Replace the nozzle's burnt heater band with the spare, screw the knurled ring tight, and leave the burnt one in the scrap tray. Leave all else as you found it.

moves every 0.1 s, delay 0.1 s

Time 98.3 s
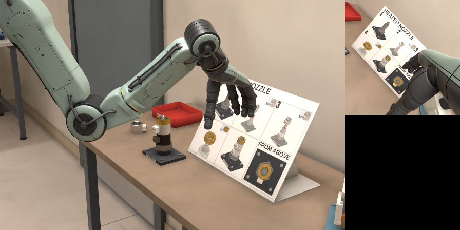C520 R534616561500600500567500574115t519487648i527625649m505626650r484626645e449610542

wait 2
Ri501500500m501500500r500488501
Ri502500500m502500500r500451492
Ri503500500m502500500r502431465
Rm502500500r503443438
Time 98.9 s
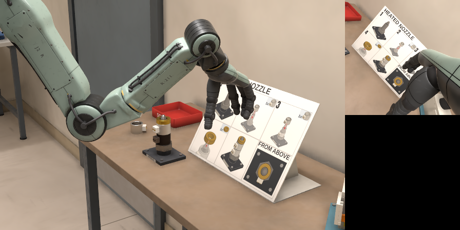C520 R534616561500600500567500574115t519487648i529625649m507626650r483589642e449610542

Rr504475447
Rr501495472
hold
Ri500499500
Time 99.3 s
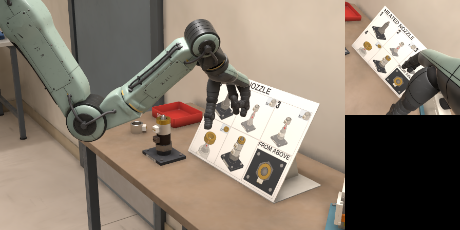C520 R534616561500600500567500574115t519487647i530625649m508626650r487548581e449610542

R494501509500504500500t500504501i500494501m500496500
R486503524500511500500t500507501i500491501m500493500
R479505535500516500500t500509501i500489500m500490500
R476505540500518500500t500510500i500490500m500490500
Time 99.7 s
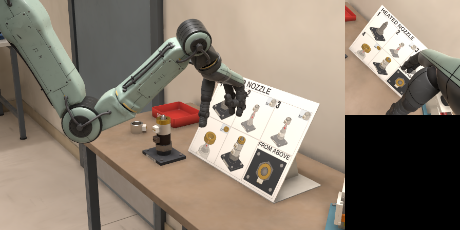C520 R531617567500600500575500566106t520493649i530616650m508620650r487548580e445612545

R476505540500518500500t500510500i500490500m500489500
R477505539500518500500t500510500i500490500m500489500
R477506539500518500500t500510500i500496500m500489500
R477506540500518500500t500505500i500496500m500495500
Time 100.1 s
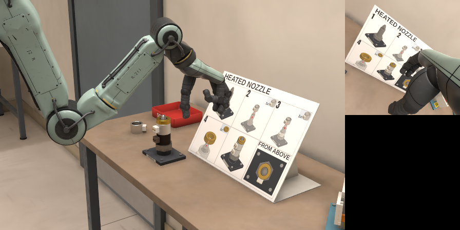C520 R520620585500600500591500542080t520505649i530603650m508606650r487548580e432616552

R477506540500518500500t500504500i500497500m500496500
R477505540500518500500t500499500i501500500m500499500
R477505540500517500500t500508500i500497500m500495500r500500498
R477505540500518500500t500501500i500499500m500499500r500500499
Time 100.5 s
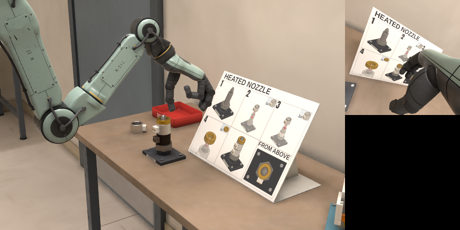C520 R510622603500600500599500515072t520510649i531601650m508601650r487548580e423618559

R477506539500518500500t500503500i500498500m500498500
R477506539501518501500t500499500m500501500r500500501
R477508539501518501500
R478510539500518500500
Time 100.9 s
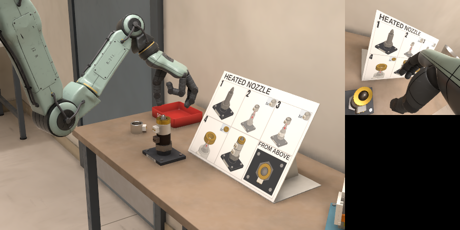C520 R499625620500600500599500486067t520513649i531599650m508599650r487548580e421617567

R481514533500516500500
R486519524500514501500
R492516514500509501500
R497507505
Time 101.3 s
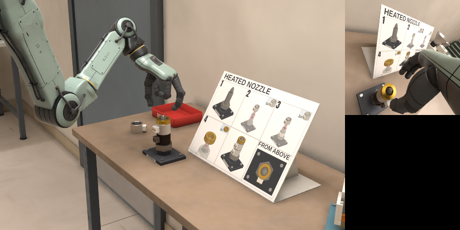C520 R492632633500600499593499463068t520513649i531599650m508600650r487548580e421615576

hold
hold
R501513501501508500500t500502500i500498500m500498500
R501526503501515500500t500505500i500495500m500494500
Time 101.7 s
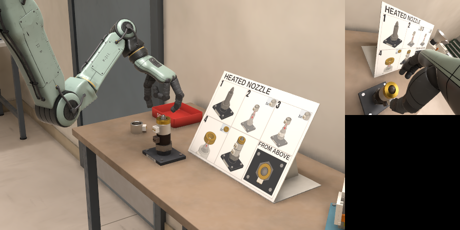C520 R492633634500600500592500461068t520513649i531599650m508600650r487548580e421615577

R501527504500514500500t500508500i500492500m500491500
R501521503500511500500t500510500i500490500m500490500
R501511501t500511500i500489500m500490500
Rt500510500
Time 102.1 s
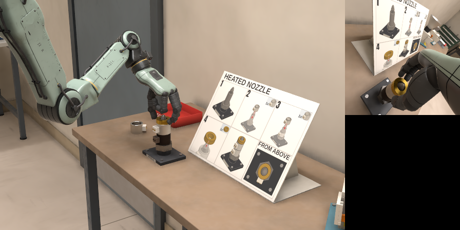C520 R492644635500600500582500443048t520522649i531589650m508589650r487548580e422614579

R500500500500499500500t500508500i500498500m500500499
Rt500504499i499496499m500496499r500500499
R499500500500499500500t501515496i499491498m500491497r500500497
R500500500500498500500t502524492i498485496m500485495r500500496
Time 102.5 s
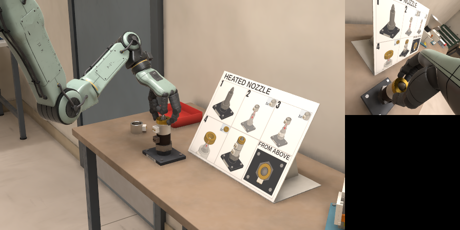C520 R492644635500600500583500444040t520527649i531586650m508587650r487548579e422614579

Rt502525493r500500496
R499499500500498500500t502527492i498484496m499483495r500500496
R499499500500496500500r500500497
R499499500500494500500r500500497
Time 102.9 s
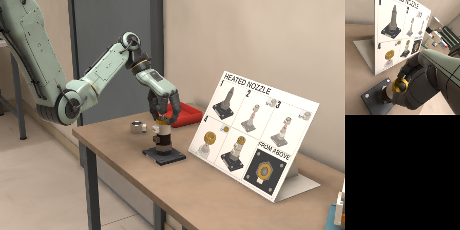C520 R492644635500600500585500447037t521528648i531584650m508585649r487548574e421614579

R499499500500488500500r500501497
R499499500500481500500
R499499500500471500500t500527492m500485495r500501497
R500499500501462500500
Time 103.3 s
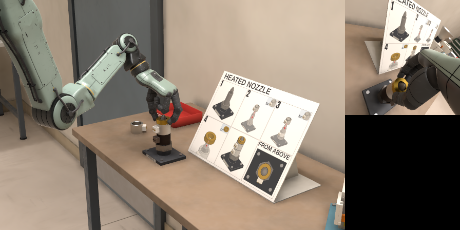C520 R492644635500600499595500468036t522528648i531583650m507585650r487549570e419616574

R500499500501460500500
R500499500501462500500t499527492r500502499
R500499500501463500500
R500499500501465500500
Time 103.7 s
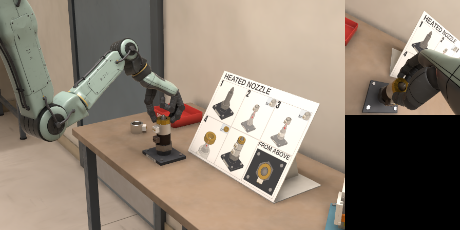C520 R492644635499600499596501526036t521528648i531583650m507585650r487551568e414619563

R500499500501466500500
R501499500501466500500
R501499500501466500500
R501499500501467500500
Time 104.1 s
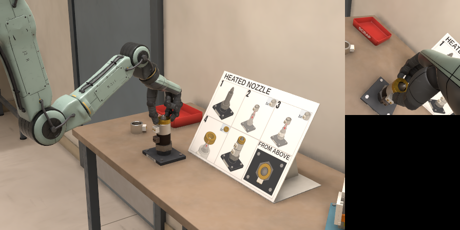C520 R492644635500600500570500572036t521528648i531582650m507584650r487551568e414620558

R501499500500466500500
R501499500500464500500
R502499501500462501500
R502499501500461501500
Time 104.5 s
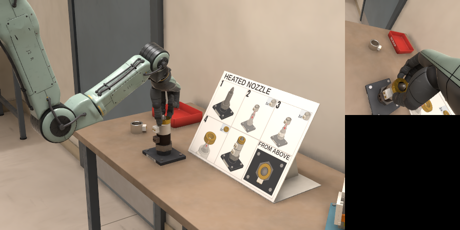C520 R492644635500600500523500597036t521527648i531582650m507584650r487551568e421618560

R502499501500459500500t498528492i499487497m501486496r499500499
R502499501500456500500
R502499501500461501500
R502499502500478501500
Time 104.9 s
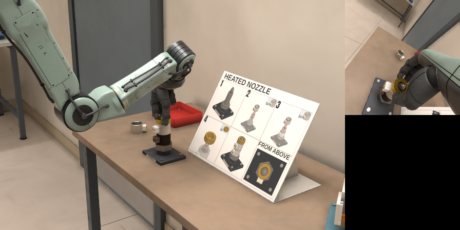C520 R492644635501600500460500592037t521527648i532582650m508584650r486551567e436613567

R501499502500493501500t497527493m500487496
R501499502
Rt497526493i498489497
Rt498517496i498493498m499492497
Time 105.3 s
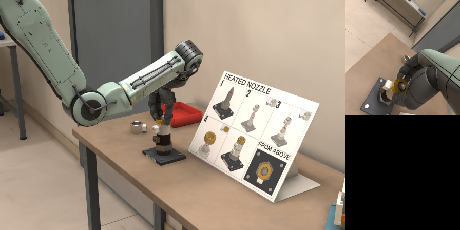C520 R492644635500600500449500586037t520527649i532582650m509584650r486551567e441611569

R502499502500501500500t500504500i500498500m500498500
R502499502500502500500t501500500i500501500m500501500
R502500502499504500500t500500499
R501500501499507500500t499500500i500501500m500501500
R501500500500513500500t499500500i500501500m500501500
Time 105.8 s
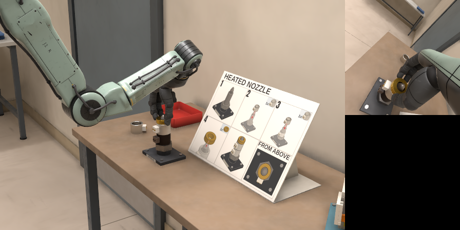C520 R492644635500600500452500588041t522524649i532584650m509585650r486551567e440611569

R500500500500522500500t499498500i500503500m500504500
R499500499500533500500t499495500i499509500m500507500r500498505
R499500499500540500500t499494500r500499506
R499501500500541500500t499496500i499505500r500500508
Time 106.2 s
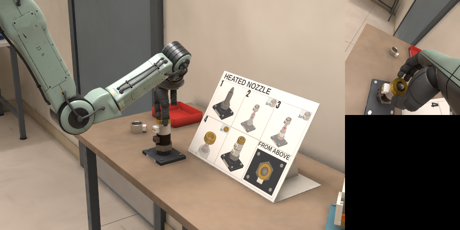C520 R492644635500600500491500600051t520520649i532590650m509591650r486550570e433615565

R499501500500540500500t499500500r501499507
R499500500500538499500
R499500500500536499500t500502500r500499503
R499501500500534499500
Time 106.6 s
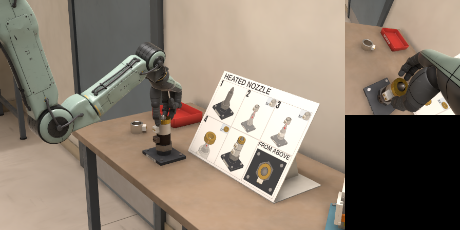C520 R492644635499600500548500588055t519519649i531593650m509592650r487549578e419619559

R499501500499534499500r500500501
R500500500499534500500
R500500500500533500500
R500500500500533499500
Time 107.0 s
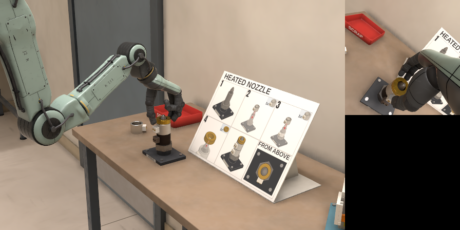C520 R492644635499600500582501557054t519520649i531593650m509592650r487549579e414620558

R500500500499534499500
R500500501499536500500
R499501501499538500500
R499501500499539500500
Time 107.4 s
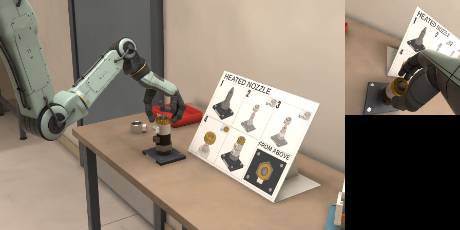C520 R492644635500600501600500501054t519520649i531593650m509592650r487549579e414619564

R500500500499541501500
R500499500499540501500
R500499500499525500500
R500500500499509500500
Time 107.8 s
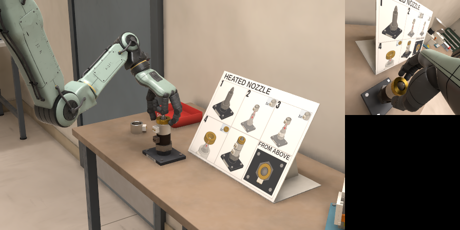C520 R492644635500600501586501449054t519520649i531593650m509592650r487549579e420615577

hold
hold
R500500500499499500500t500502500i500498500m500497500
R500500501499498500500t500505500i500494500m500494500
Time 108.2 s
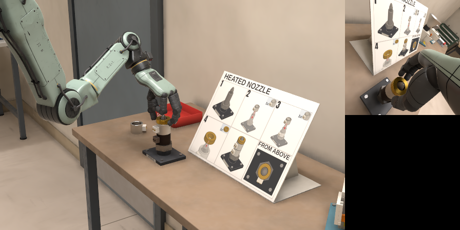C520 R492644635500600500582500443054t519520649i531593650m509592650r487549579e421614579

R500500501500497500500t500509500i500491500m500491500
R499500499500495500500t500510500i500494500
R499500499500489500500t500504500i500494500m500499500
R500500500500481500500t500504499i499496499m499496498
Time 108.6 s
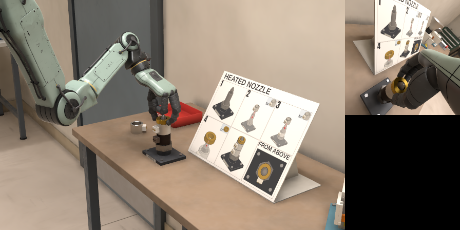C520 R492644635500600500586500449040t520526649i531586650m509586651r487549579e421614578

R500500500500471501500t501515497i498491498m499491497r500500498
R500500500501462500500t502526493i498486496m499486495r500500496
R500500500501460500500t502528492i498485496m500485495
R499500500501463500500t502529491i499484496m500485495r500500497
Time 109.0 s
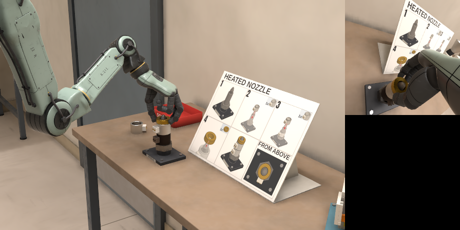C520 R492644635500600500600500495037t520528649i531584650m507584650r487549576e416618568

R499499500501465500500r500500497
R500499500501465500500r500500497
R499500500501466500500r500501497
R499499500501467500500r500501497
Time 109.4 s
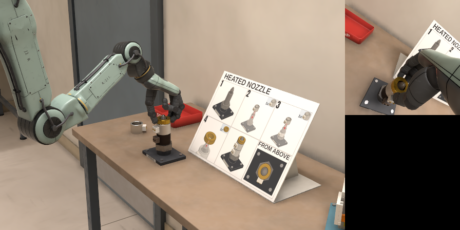C520 R492644635500600499588501547037t520528648i531584650m508583650r487549573e413620559

R499499501501468500500
R499500501500467500500t502528492r500501497
R499499500500466500500
R499499500500465501500
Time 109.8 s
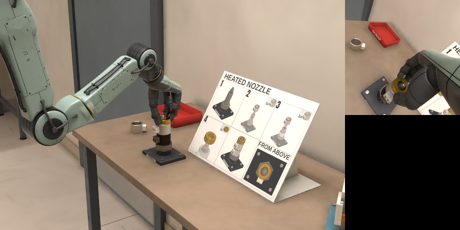C520 R492644635500600500559500581037t519528648i531584650m508584650r487550570e416620558

R499500500500465501500t503528492m500486495r500501499
R499500500500463501500
R499499500500460500500
R499500500500458500500
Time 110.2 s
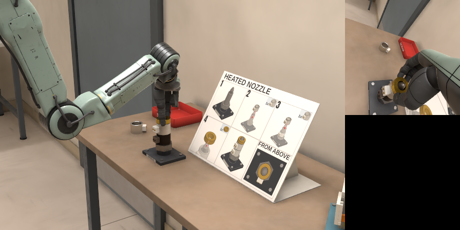C520 R492644635500600500500500600037t518528648i531584650m508584650r487552568e426617562

R499500500500456501500t504527493i498485497m500486496
R499499500500468501500
hold
Rt503526493i498487496m500488496
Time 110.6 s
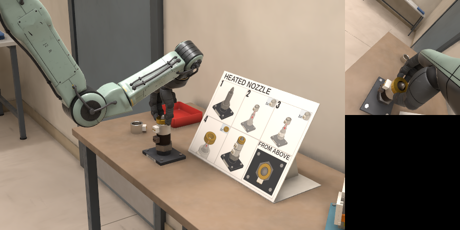C520 R492644635500600501449500586037t519527649i531583650m508583650r487552568e440611569

Rt503525494i498488497
Rt503522495i498489497m500490497
Rt501510498i499495499m500495499
Rt501500500i501500500m500499500
R499500500500503500500i500501500m500501500
R499500500500505500500t501500500i500501500
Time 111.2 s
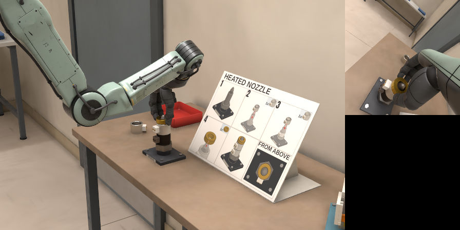C520 R492644635500600500449500586038t518526649i531583650m508583650r487552568e441611569

R500500499499510500500t501500500i500501500m500501500
R500500499499517500500t501499500i500502500m500502500
R500500500500528499500t501496500i500506500m500506500r500499502
R500500500500538499500t501493500i500508500m500509499r500498506
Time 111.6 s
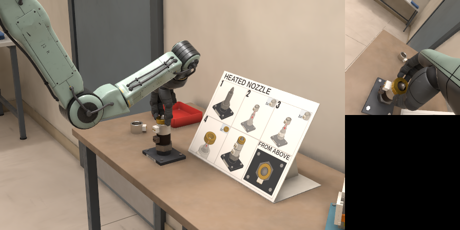C520 R492644635499600500463500593043t518523649i531585650m508586651r487552568e438612567

R499500500500542500500t501495500m500506499r500497508
R500499500501541499500t500499500r500498508
R500500500500539499500t500501500r500499506
R501500500500537499500
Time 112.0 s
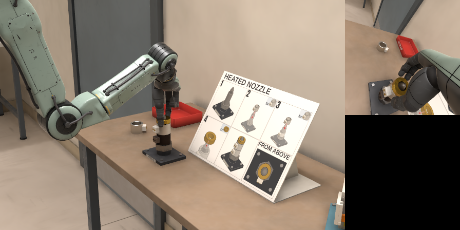C520 R492644635499600500522500598056t519518649i531593650m508593650r487548576e424618561

R501499501500535499500t500501500
R500499500500534499500
R500499500500534499500
R501499500500534498500
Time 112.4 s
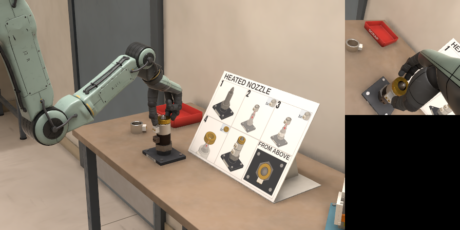C520 R492644635499600500569501572055t519519649i531593650m508593650r487548579e415620558

R501499501500534499500
R500500501500534499500
R500500501499534499500
R500499501499536500500
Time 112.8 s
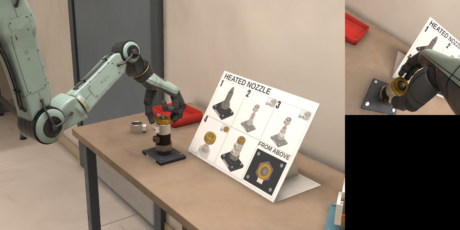C520 R492644635499600501596500528055t519519649i531593650m508593650r487548579e413620561

R501499500499538500500
R501499500499540500500i500499500
R500500501499543500500
R500499501499534500500
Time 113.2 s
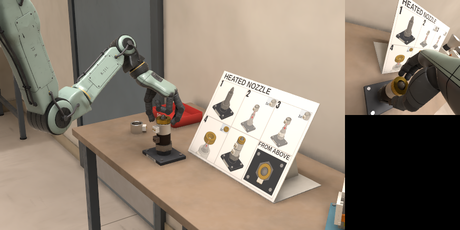C520 R492644635499600501596501471055t519519649i531593650m508593650r487548579e418617571

R501498501499516500500m500499500
hold
hold
hold
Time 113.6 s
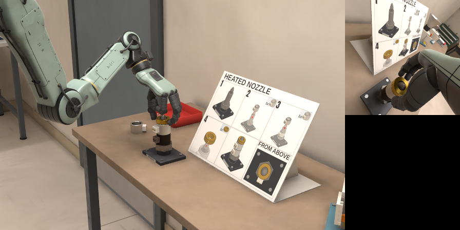C520 R492644635500600500582500443054t519519649i531592650m508593650r487548579e422614579

Rt500504500i500496500m500497500
R500501500500499500500t500507500i500492500m500494500
R500501500500497500500t500510500i500490500m500491500
R500500500500495500500t500505500i500494500m500495500
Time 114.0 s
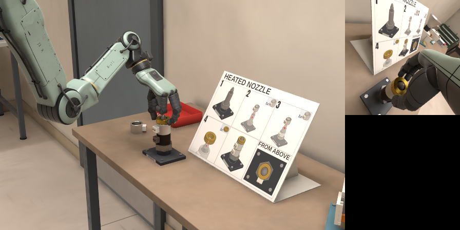C520 R492644635500600500582500443047t519523649i531588650m508589650r487548579e422614579

R500499499500489500500t500499499i499499499m500495500
R499500500500481500500t500510498i499493499m500496499r500500499
R499500500500470500500t501522495i498488497m500492497r500500497
R499499500501462500500t502531492i498484496m500488495r500500496
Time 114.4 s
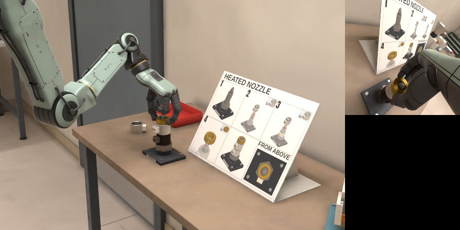C520 R492644635500600500591500459040t520526649i531585650m508584650r487548579e419616575

R500499499501461500500t502529492
R500499499501462499500t502529492i498483496m500487496r500500497
R500499500501464499500r500500497
R500499500501466500500r500500497
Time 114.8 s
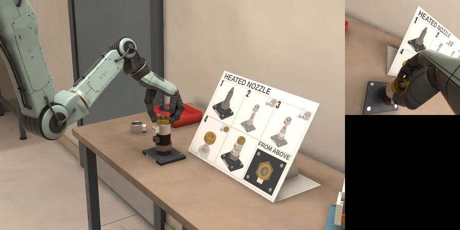C520 R492644635500600499599500516037t520528649i531584650m508584649r487548575e414619563

R500499500501466500500r500501497
R500499500501467500500
R500499500501467500500t502528492i498484496r500501497
R500499500500467500500
